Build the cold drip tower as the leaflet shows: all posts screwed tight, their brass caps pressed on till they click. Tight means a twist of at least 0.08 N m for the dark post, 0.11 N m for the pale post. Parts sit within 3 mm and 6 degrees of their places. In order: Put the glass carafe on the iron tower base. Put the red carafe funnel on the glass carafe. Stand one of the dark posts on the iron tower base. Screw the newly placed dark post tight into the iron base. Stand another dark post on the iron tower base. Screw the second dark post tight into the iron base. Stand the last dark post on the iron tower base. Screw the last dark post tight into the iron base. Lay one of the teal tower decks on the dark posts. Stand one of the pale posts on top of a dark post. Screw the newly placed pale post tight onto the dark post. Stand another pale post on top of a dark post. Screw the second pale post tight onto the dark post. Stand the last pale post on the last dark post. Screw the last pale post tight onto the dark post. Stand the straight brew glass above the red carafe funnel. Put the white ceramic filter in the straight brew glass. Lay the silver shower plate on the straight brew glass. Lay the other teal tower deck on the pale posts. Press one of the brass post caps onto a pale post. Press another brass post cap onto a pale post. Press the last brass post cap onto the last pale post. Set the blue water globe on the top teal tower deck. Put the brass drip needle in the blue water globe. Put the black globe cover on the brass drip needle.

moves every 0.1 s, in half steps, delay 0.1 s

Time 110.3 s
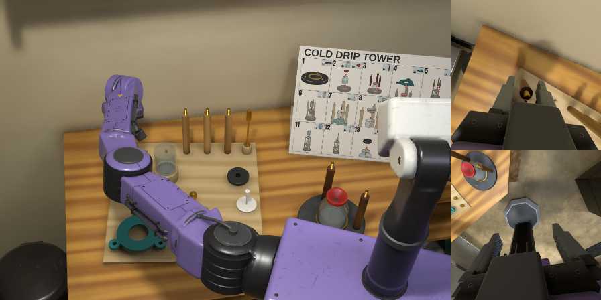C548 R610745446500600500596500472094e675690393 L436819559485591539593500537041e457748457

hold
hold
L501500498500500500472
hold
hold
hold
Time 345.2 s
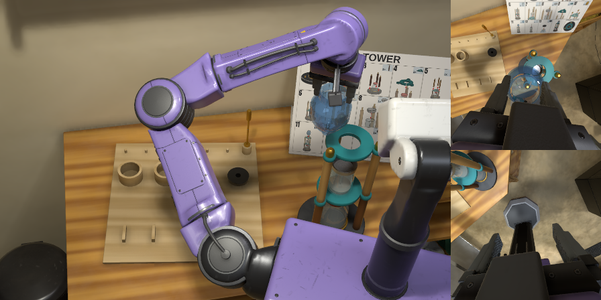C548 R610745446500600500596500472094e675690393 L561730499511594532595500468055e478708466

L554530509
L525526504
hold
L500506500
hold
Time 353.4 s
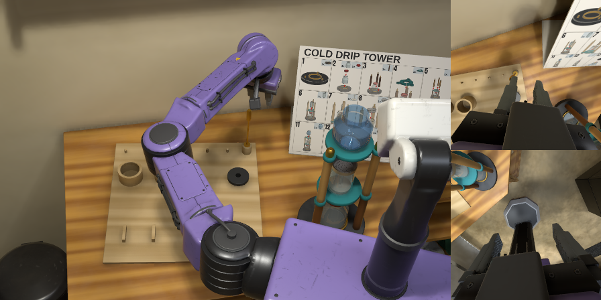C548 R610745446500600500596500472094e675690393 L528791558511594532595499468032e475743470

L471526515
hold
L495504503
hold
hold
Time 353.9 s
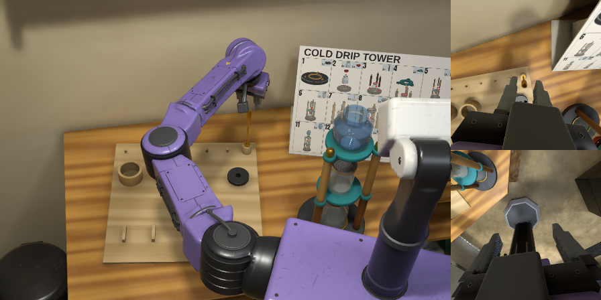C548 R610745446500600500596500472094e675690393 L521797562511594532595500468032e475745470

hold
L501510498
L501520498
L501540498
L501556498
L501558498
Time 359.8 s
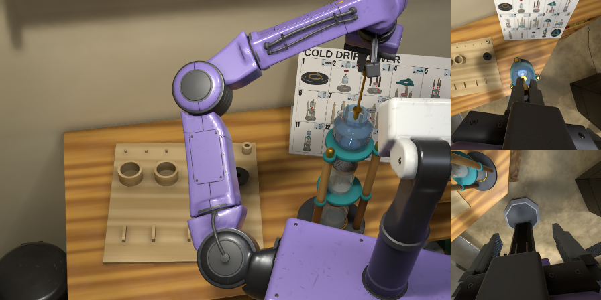C548 R610745446500600500596500472094e675690393 L573717501511594532595500468012e493699465

L500602500e474552520
L501590498500500500500e479546517
L501576498e483540515
L500560497
L498548499
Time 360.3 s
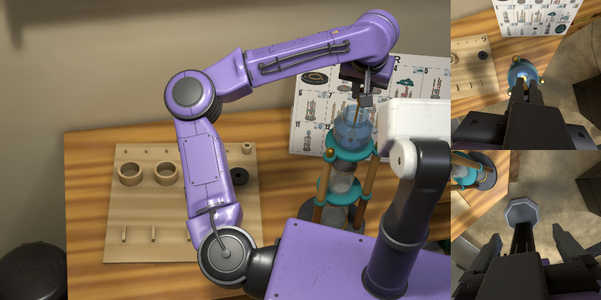C548 R610745446500600500596500472094e675690393 L573734502511594532595500468012e489708469

L498540499
L500536500
L500532500
L500528500
hold
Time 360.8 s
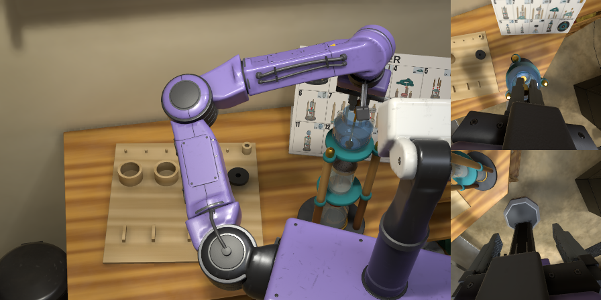C548 R610745446500600500596500472094e675690393 L573742502511594532595500468012e487712470

L500510500
hold
hold
hold
L500500500500500500512
hold
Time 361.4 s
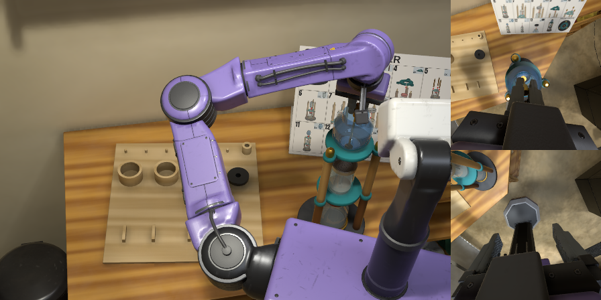C548 R610745446500600500596500472094e675690393 L573744501511594532595500468012e487713470

hold
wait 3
L501488498
L500470500e505488497
L497438500e509474492
L491414505500500500504e510464487
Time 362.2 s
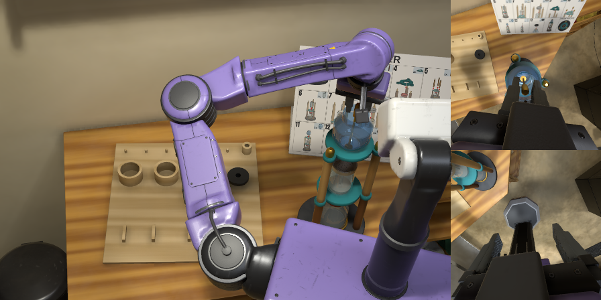C548 R610745446500600500596500472094e675690393 L573742501511594532595500468024e487712470

L464428520e487478487
L436464536500500500509e460504489
L412520551e435536492
L403564559500498500506e421564494
L400594559
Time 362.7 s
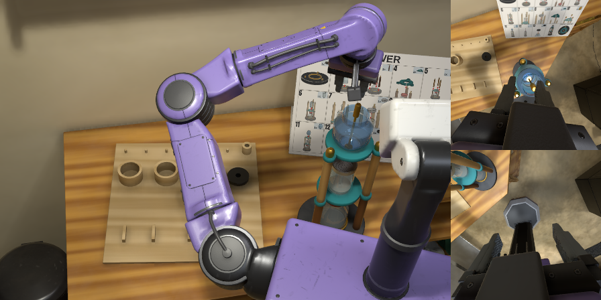C548 R610745446500600500596500472094e675690393 L568732504511594532595500468037e483710468

L403606559500498500505
L404612557
L406612556502500501505
L404612555e432568470
L403612556502500501506e441566469
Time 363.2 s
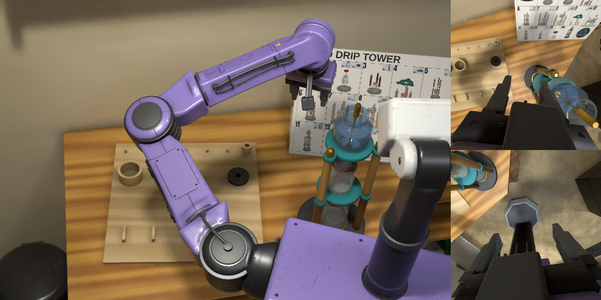C548 R610745446500600500596500472094e675690393 L548751517511594532595499468053e468723466

L403612556e445562467
L402614558500500500505e452556467
L404614557
L407616554500500500505
L415622550
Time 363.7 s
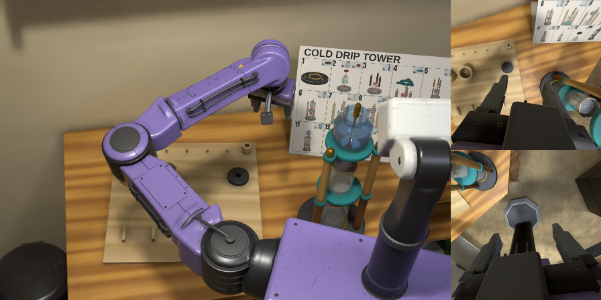C548 R610745446500600500596500472094e675690393 L530773528511594532595499468064e458735459

L426630543500498500505
L443638534
L458646525e495544491
L475652516
L487656507
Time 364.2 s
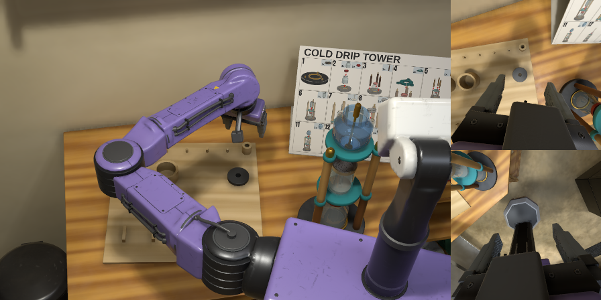C548 R610745446500600500596500472094e675690393 L517794535511594532595499469074e454741456

L496650502
L500638500
L501610498
L503578500
L503546500
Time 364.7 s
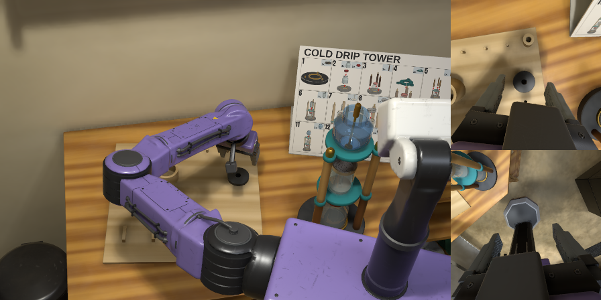C548 R610745446500600500596500472094e675690393 L515824537511594532595500469074e457749457

hold
hold
hold
hold
L501508498502500501500e501510498
L501520498
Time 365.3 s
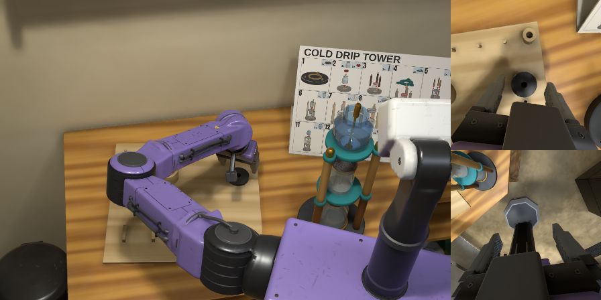C548 R610745446500600500596500472094e675690393 L515830537511594532595499469074e458751458

L500538497
L500552497
L500552497
L501544498
L498528499
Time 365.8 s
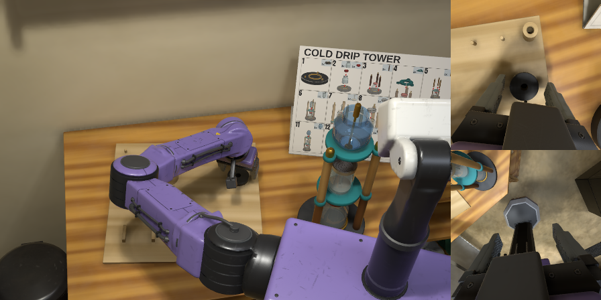C548 R610745446500600500596500472094e675690393 L515837536511594533595500469074e459754458

hold
hold
hold
hold
L500500500500500500478
hold
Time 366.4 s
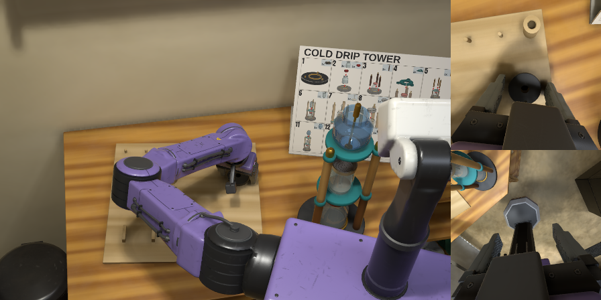C548 R610745446500600500596500472094e675690393 L515840536511594533595500469074e460755458

hold
hold
hold
L500500500500500500493
L500500500500500500504
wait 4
L500486500
L501470498
L509440492
L518414481e477474487
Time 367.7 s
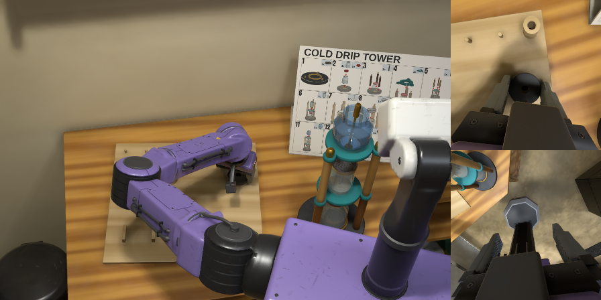C548 R610745446500600500596500472094e675690393 L515840536511594533595500469057e460754458

L527390468e472468483
L536374457
L541366451
L546362447
L547362446
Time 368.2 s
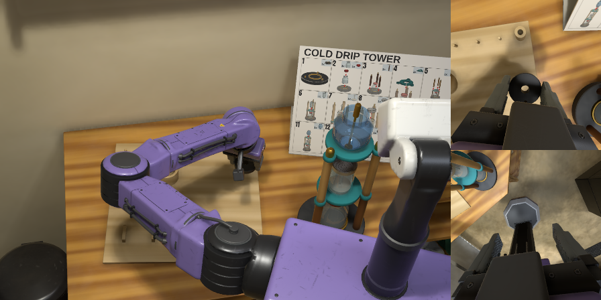C548 R610745446500600500596500472094e675690393 L520820531511594534595500469057e455748456

L547362446e492466497
L546360444
L546360444499502502500
L546360444
L547360446
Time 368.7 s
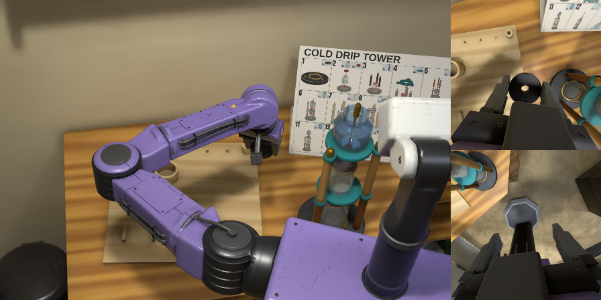C548 R610745446500600500596500472094e675690393 L528794521511594533595500469057e453741455

L547360446
L547360446e524454521
L546362444e530452523
L546362444e533448523
L547360446e540436524
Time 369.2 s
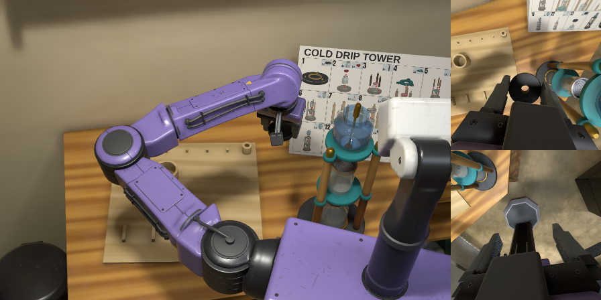C548 R610746446500600500596500472094e675690393 L537768511511594533595500468057e456732458

L550360445e541432522
L556362447
L565370452
L588392465500502500500
L610418482e601430533
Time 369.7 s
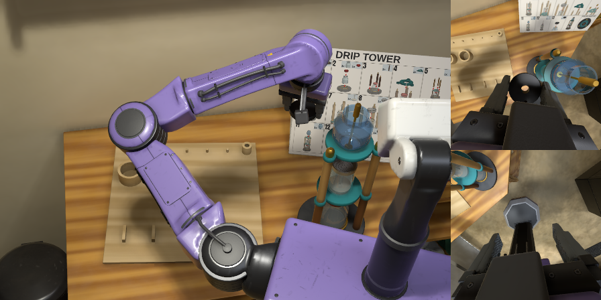C548 R610745446500600500596500472094e675690393 L546742501510594533595501468057e465720462

L625450499e613448537
L627474510e614466536
L604490513e593482527
L577498512
L543500506
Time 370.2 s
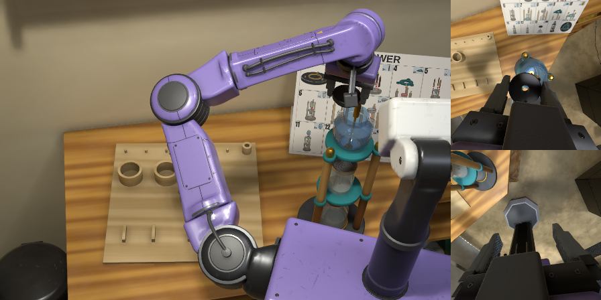C548 R610745446500600500596500472094e675690393 L566731500510594532595501468057e484709468

L520500503
hold
hold
hold
hold
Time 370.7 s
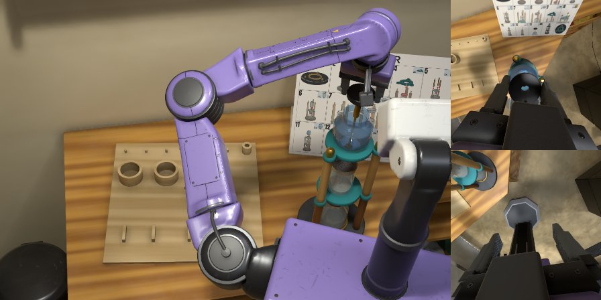C548 R610745446500600500596500472094e675690393 L573731501511594533595501468057e489708469

L500506500498500499500
L499514502
L498526503
L498534503
L499538502
